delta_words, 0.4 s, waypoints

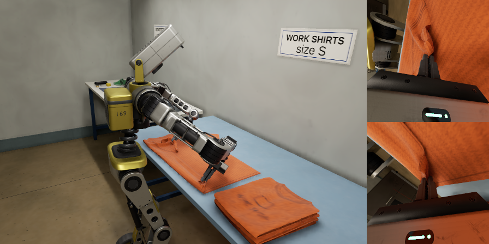R 113 687 1094, -56 76 -32, 83 55 -13, 4. L -46 686 1547, -61 71 -36, 53 70 48, 3. Base. Camera 724, 1 34 94, 100 -2 0

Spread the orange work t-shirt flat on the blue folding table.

R right 2 up 1 away 4 tipaway 0 open 26 L right 4 up 1 away 3 open 27 B500500500
